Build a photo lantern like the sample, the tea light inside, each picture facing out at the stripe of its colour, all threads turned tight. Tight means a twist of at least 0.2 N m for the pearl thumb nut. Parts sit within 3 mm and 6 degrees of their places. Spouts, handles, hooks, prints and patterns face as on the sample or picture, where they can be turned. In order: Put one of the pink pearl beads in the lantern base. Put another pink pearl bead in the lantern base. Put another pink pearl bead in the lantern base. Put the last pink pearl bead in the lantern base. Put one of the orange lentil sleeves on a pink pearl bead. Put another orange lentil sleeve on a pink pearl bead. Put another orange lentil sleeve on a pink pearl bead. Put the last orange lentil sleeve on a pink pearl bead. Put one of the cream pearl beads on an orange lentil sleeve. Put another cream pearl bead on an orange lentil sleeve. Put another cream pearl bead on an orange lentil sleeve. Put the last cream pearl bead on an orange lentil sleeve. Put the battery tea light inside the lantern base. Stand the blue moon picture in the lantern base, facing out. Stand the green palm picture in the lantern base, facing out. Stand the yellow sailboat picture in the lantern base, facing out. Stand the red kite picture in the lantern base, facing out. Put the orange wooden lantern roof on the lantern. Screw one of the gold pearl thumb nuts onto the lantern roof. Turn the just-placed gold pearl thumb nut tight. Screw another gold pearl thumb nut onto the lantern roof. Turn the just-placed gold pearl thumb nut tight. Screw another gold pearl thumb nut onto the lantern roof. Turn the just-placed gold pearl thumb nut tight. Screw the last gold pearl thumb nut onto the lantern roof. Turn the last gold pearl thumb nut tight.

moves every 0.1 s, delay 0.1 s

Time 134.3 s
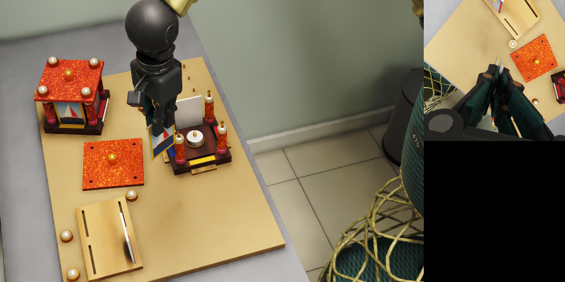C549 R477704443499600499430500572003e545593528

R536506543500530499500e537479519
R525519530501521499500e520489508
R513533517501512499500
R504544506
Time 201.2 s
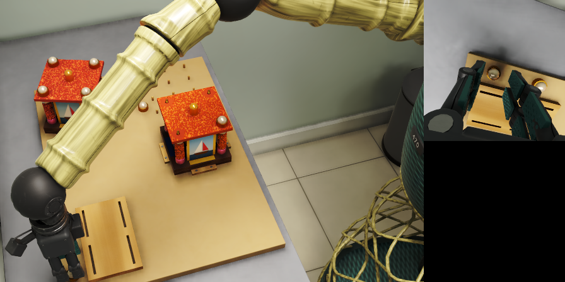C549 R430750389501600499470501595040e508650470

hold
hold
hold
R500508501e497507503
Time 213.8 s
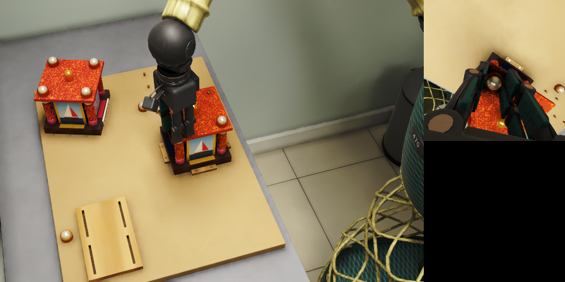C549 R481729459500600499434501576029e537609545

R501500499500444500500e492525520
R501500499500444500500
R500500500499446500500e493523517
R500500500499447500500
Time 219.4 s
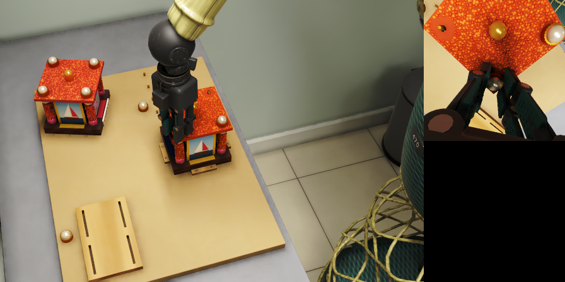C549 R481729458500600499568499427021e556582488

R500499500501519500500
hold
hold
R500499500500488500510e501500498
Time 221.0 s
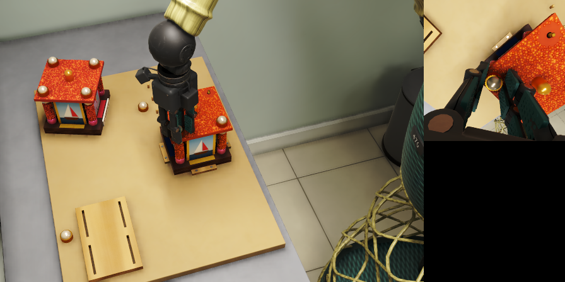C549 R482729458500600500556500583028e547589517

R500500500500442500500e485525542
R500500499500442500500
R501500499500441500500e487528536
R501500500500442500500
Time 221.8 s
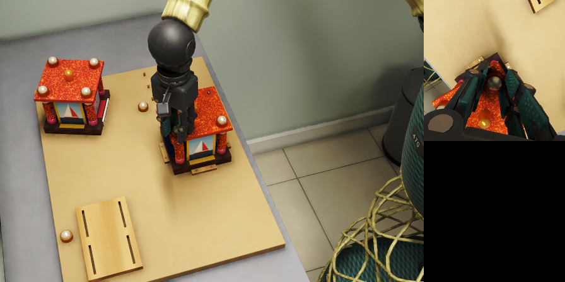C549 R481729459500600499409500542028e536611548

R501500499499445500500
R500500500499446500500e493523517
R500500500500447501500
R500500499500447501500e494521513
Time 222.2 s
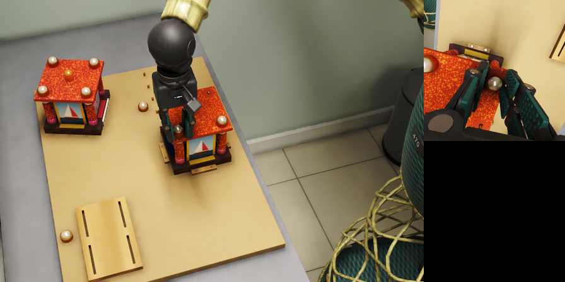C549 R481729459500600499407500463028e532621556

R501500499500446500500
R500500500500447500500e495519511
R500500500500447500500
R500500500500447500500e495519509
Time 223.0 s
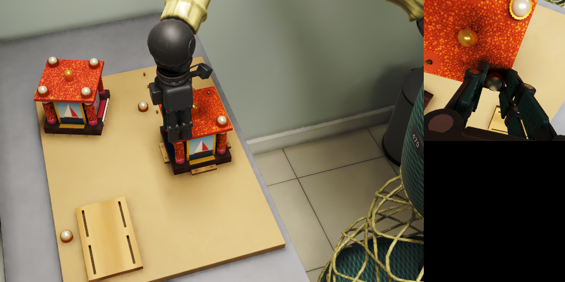C549 R481729459500600499539499408028e528636564

R500500499500450500500e497514506
R500500499500469500500
R500500500500489500500
hold
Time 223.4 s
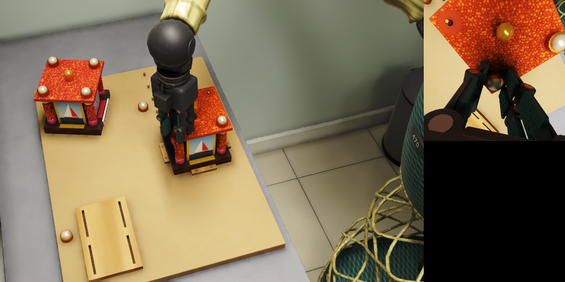C549 R481729459500600500583499444028e527642566

hold
R501500499500512500489
R500500499500525500500
R500500499500538500500e502491497
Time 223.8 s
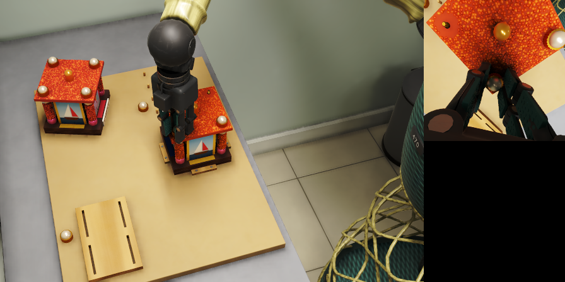C549 R481729459500600499576499435021e527641566

R500499500500548500500
R500500500500552500500e503486494
R501500500501553500495e503486494
R501500500501553499500
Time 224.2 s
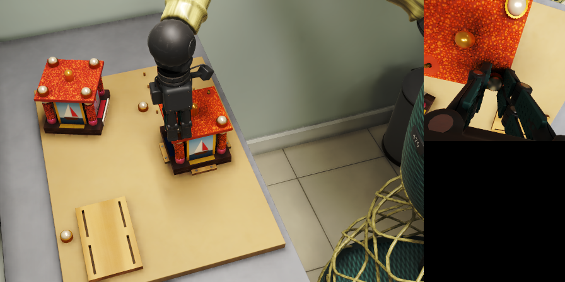C549 R481729459500600499516499401021e528636564

R501500500501553499500e504484491
R501500500501554500500
R501500500501554500500e505482490
R501500500501553500500
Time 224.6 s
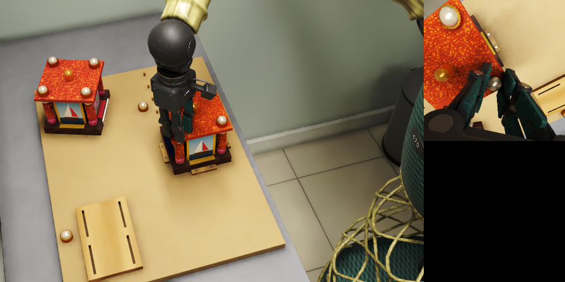C549 R481729459500600499440499420021e530629560

R501500500501553499500e505481488
R501500500501554499500
R501500500501554499500e506479485
R501500500501555500500
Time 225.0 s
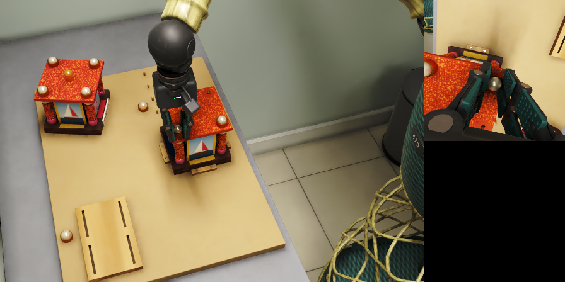C549 R481729459500600499401500487021e533621555

R501500500501556500500e507477482
R501500500501556499500
R501500500501557499500e509475476
R501500500501558500500
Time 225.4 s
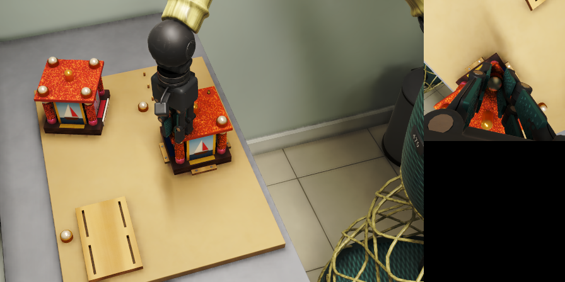C549 R481729459500600499424501565021e536611548

R501500500501559500500e511472469
R501500500501559500500
R500500500501558499500e513473463
R500499500501558499500e513475461
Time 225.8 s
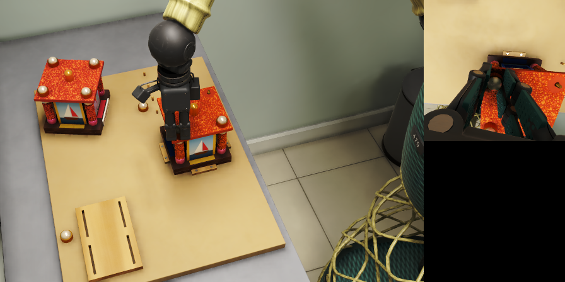C549 R481729458500600499501501600021e541599535

R500499500501559500500
R501499500501559500500e515477455
R501499500501558500500
R500499500501558500500e515483452
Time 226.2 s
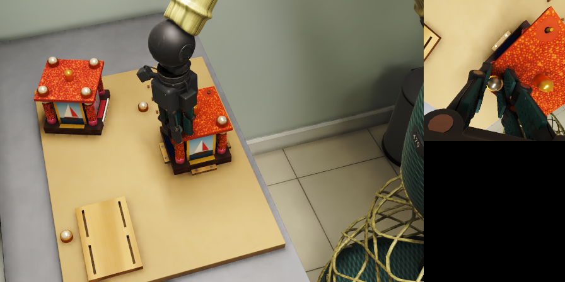C549 R481729458500600498578501563021e547589518

R500499500501559499500
R500499500501559499500e514488450
R500499500502558500500
R501499500502558500500e514494450
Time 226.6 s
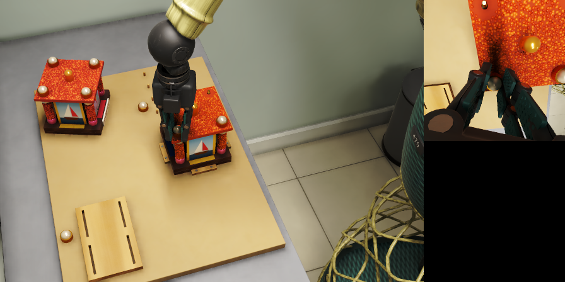C549 R481729458500600498598499479021e553583497

R501499500501558500500
R500499501500557500500
R500499501501539500500
R501499500501515500500
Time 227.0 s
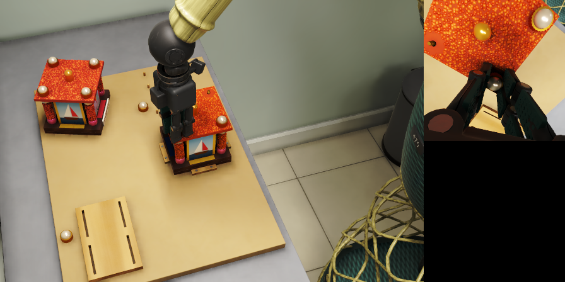C549 R481729458500600498551499414021e559581477

hold
R500499501500500500500
R501499500500499500510
R501499500500490500507e500500501
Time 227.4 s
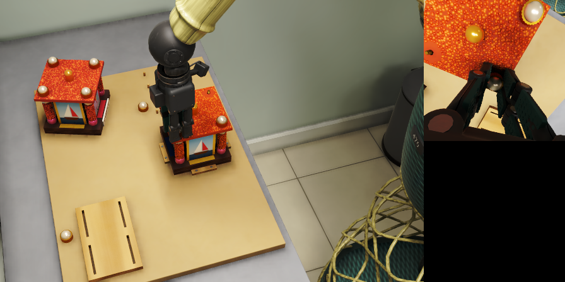C549 R481729458500600499545499411021e560582472

R500499500500478500500
R500500500500463500500
R500501501500450500500
R500501501500443500500
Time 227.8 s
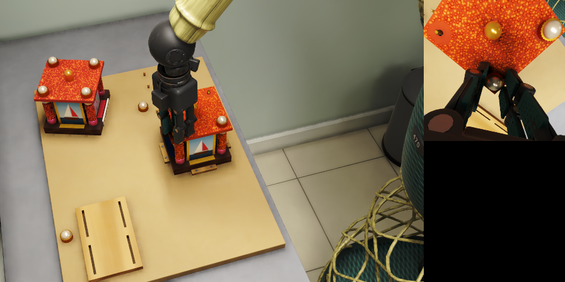C549 R481729458500600499577500436028e559581477

R501500500500442500500e487504547
R501500499500442500500
R500500499499442500500e485510549
R500500499499441500500
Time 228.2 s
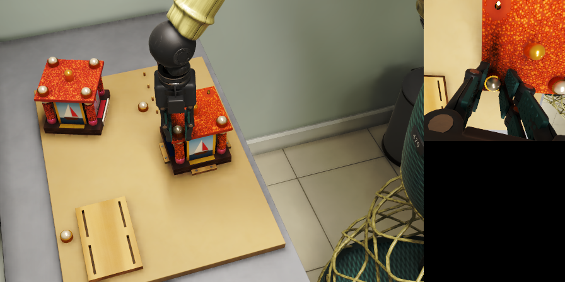C549 R482729458500600500598500519028e553583496

R500500500500442500500e485516549
R500500500500442500500
R500500500500442500500
R500500500499442500500e485523545
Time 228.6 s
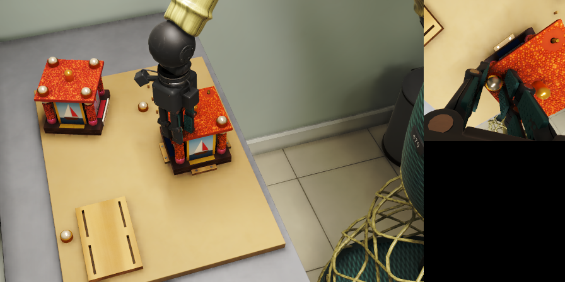C549 R481729459500600500548500588028e547589517

R501500499499442500500e485527545
R500500500500442500500
R500500500500442500500e487528535
R500499499500441500500
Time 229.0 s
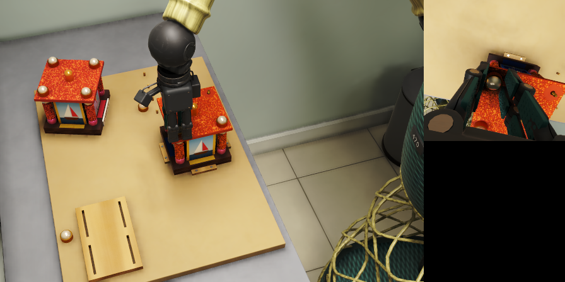C549 R481729459500600500464500593028e541600535

R500500500500441500500e488528530
R500501499499442500500
R501501499499444500500e491526524
R501500499500445500500
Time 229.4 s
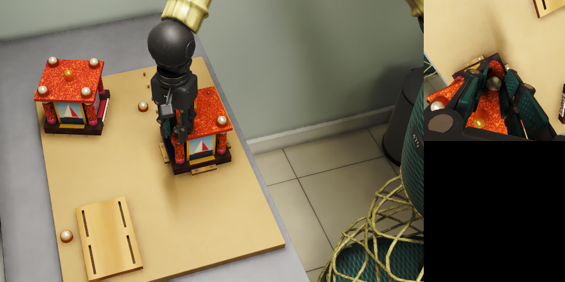C549 R481729459500600499405501532028e535612548

R501499500500444500500e493523518
R500500500499445500500
R500501500499446500500e493522515
R500500499500447501500
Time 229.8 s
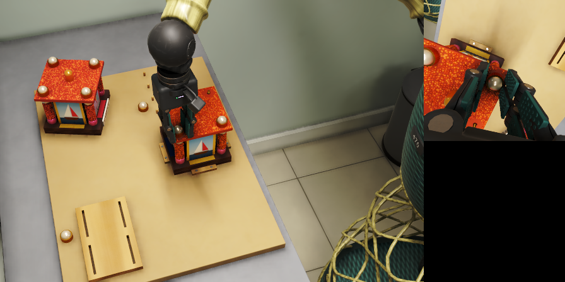C549 R481729459500600499412500452028e532622556

R500500499500447501500e495519512
R500499499500447500500
R501500500500447500500e495519510
R500500500500447500500
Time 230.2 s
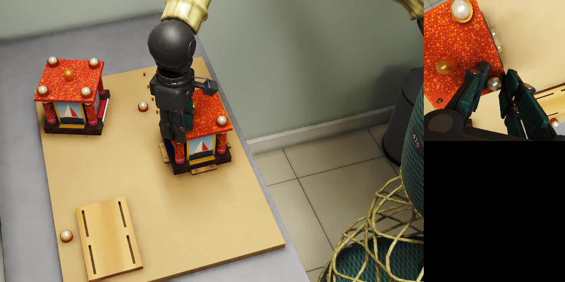C549 R481729459500600500473500404028e530630560

R500500500499447500500e497517510
R500500499499447500500
R501500499500451500500e496518508
R501500500500455500500e495522508
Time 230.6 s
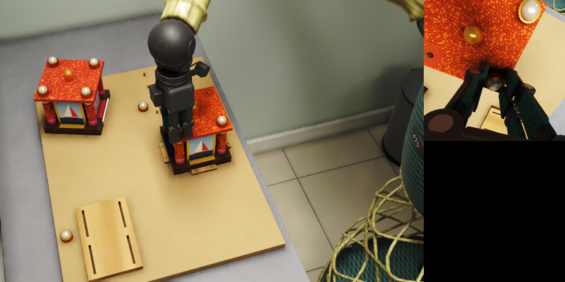C549 R481729459500600499549499413028e528637564

R500500500500460500500
R500500500500475500500
hold
hold
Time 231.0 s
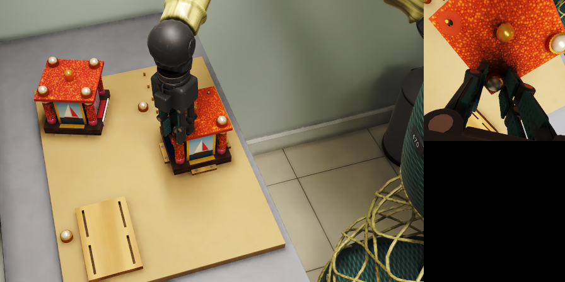C549 R481729459500600499583499445028e527643566

hold
R500500500500511500486e500501501
R500500500500524500500
R500500499500537500500
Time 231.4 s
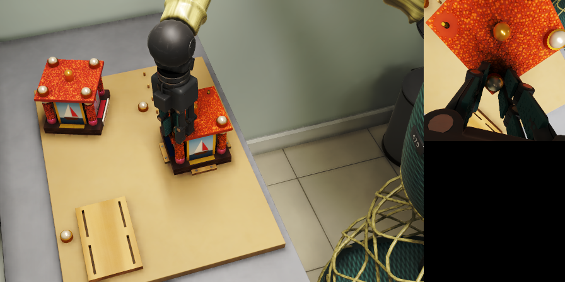C549 R481729459500600499576499436022e527643566

R500500500500547500500e502489496
R500500500501552500500
R500500500501553500500e503487494
R500500500500552500490
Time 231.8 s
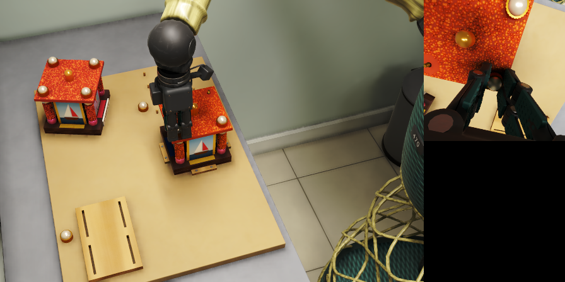C549 R481729459500600499517499402021e528638565

R500500500500552500500e504485493
R500500500501553499500
R500500500501552499500e503484491
R500500499501552500500
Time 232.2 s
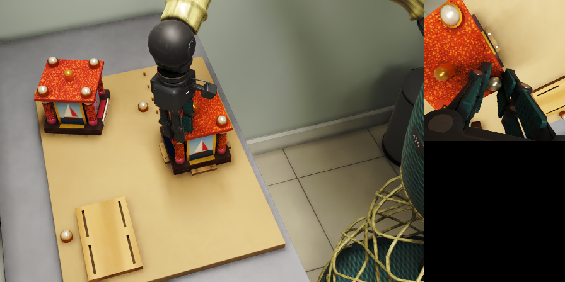C549 R481729459500600499443499418021e529632562

R500500500501554500500e504482489
R500500500501555499500
R500500500501555499500e505481487
R500500500501555500500
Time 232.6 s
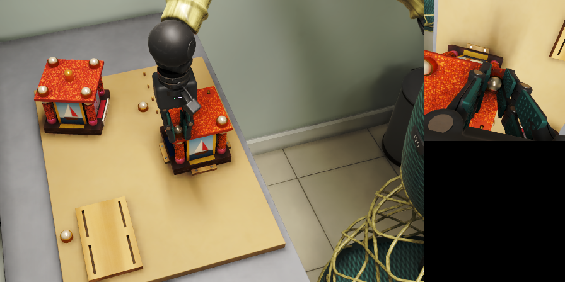C549 R481729459500600499401500484021e531624557

R501500500501555500500e507479484
R501500500501555500500
R501500500500556499500e508476479
R500500500500557499500e508475477
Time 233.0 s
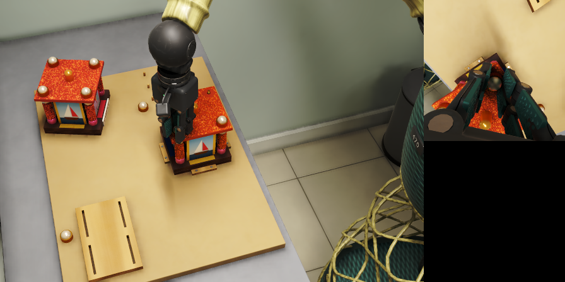C549 R481729459500600499422500562021e535615551

R500500499501557499500e509475474
R500500499501557499500
R500500500501551500500e510476472
R501500500501544500500
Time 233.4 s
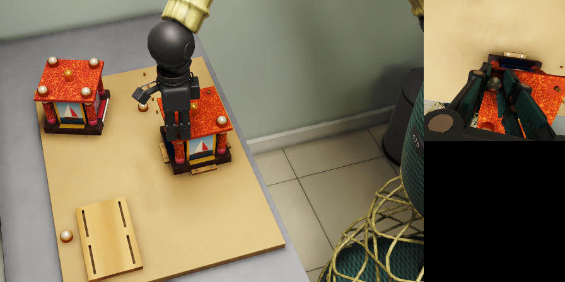C549 R481729459500600498495502600021e539604540

R500500500501541500500e509481473
R501500500501540500500
R500500500501540499500e509483471
R500500500501540499500
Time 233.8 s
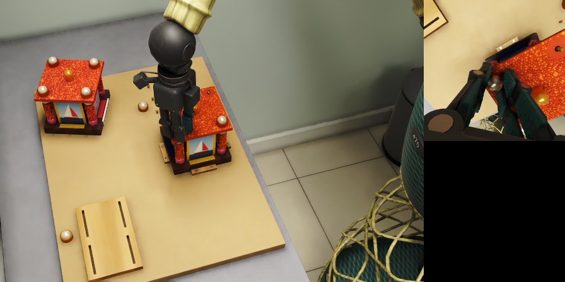C549 R481729458500600498553502585021e543595529

R500500500501540499500e509484469
R500500500501539500500e509486469
R500500500500500500500
hold
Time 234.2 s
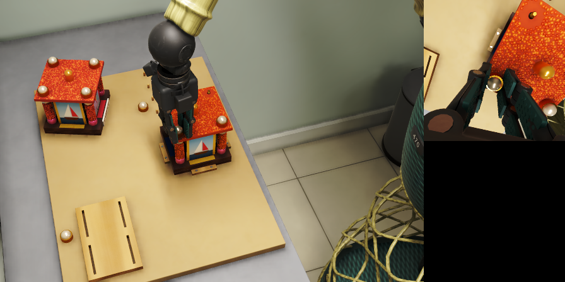C549 R481729458500600499588501547022e547589516

hold
hold
hold
R500500500500500500500
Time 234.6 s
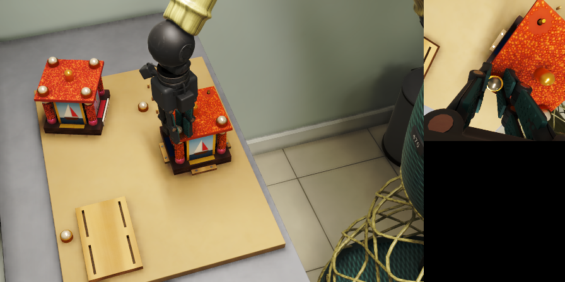C549 R481729458500600498581501559021e546590520

R500500500500504500500
R500500500500507500500
R500500500500506500500
hold
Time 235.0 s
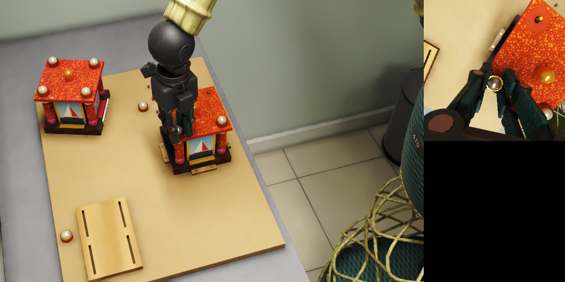C549 R481729458500600498584501555021e546590518

hold
R500500500500502500519
hold
hold
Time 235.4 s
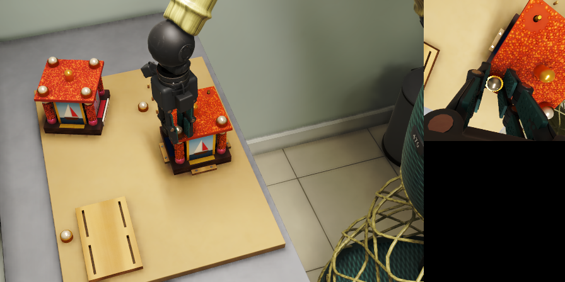C549 R481729458500600498585501553032e546590518

hold
R501499500
R501497500
R500490499
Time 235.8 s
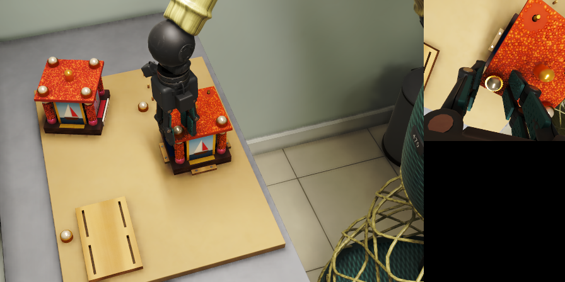C549 R481729459500600498585501553040e547589518

R499480499500499500500
R494478494500495500500e505498507
R484484486501489500500e492507503
R471495476501482500500
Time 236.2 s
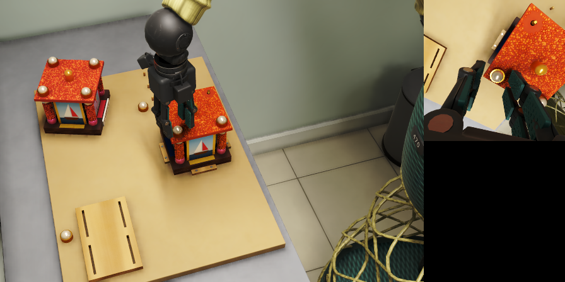C549 R480722457500600498582501557040e549588520

R460503467500475500500
R455508463500470500500
R454510462500469500500e459540484
R454512461500469501500e460543482
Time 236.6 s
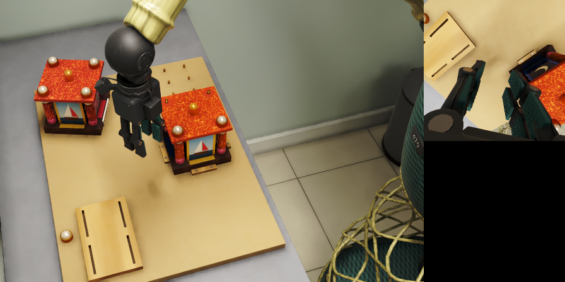C549 R462723443501600499555500584040e536598515

R453514461499469501500
R454516461499470501500
R455519462500470501500
R458525465500472501500e471549470
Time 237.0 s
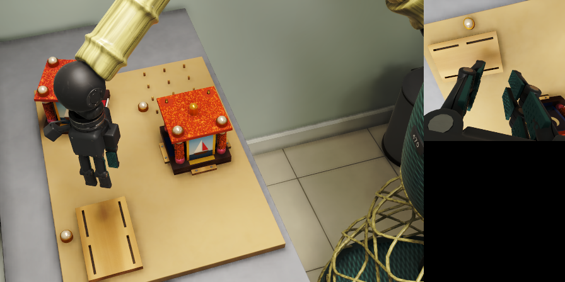C549 R443729427501600500512500599040e520617506

R462533468499475502500e474550472
R468538474499479502500e479547474
R475539479499483501500e483544476
R483532485500488501500e489534482
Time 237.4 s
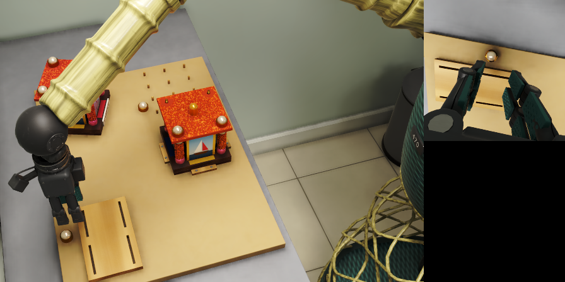C549 R427743414501600500477500597040e509639493

R490521490500492502500
R495509495
hold
hold
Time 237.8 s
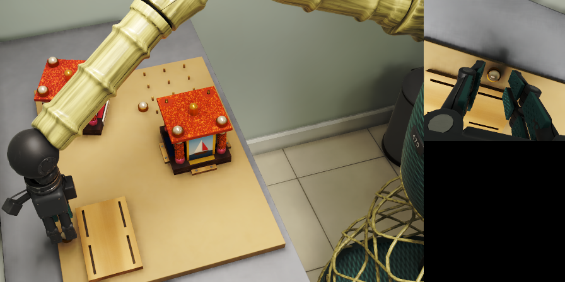C549 R423750411500600500468500595040e505649487

hold
R500509500
R500517500
R500521500
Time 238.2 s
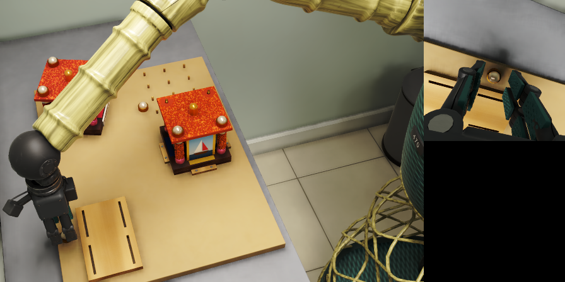C549 R423753411500600500468500595040e505650486

R500518500
R501510500500499500500
hold
hold
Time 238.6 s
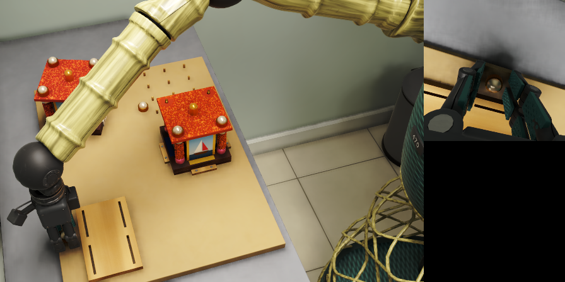C549 R423759411500600500467500595040e504654485

R500499500500500500477
hold
hold
hold
R501500500500500500493
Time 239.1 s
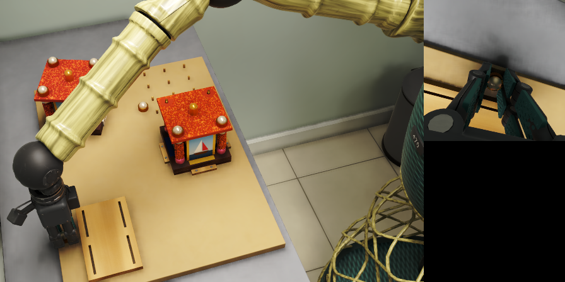C549 R423759411500600500467500595021e504654485

R500498500
R501494501
R503485504500494500504
R507476510500485500500e503485519
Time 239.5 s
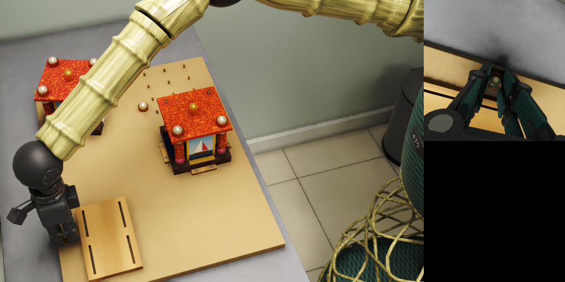C549 R423758411500600500467500594021e504653486

R515471520500470500500e504480535
R522473530500457499500e506479548
R524476535500450499500e507482552
R525479535500448499500e508487553
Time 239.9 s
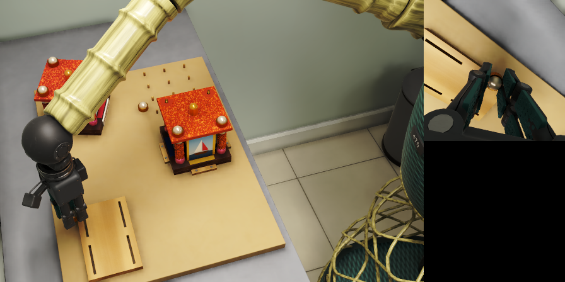C549 R429747419499600500432500573021e506645499

R525481534500448499500e510490552
R526481535500448499500e511493551
R526482535500448499500e512495551
R525482534500449499500e513498550
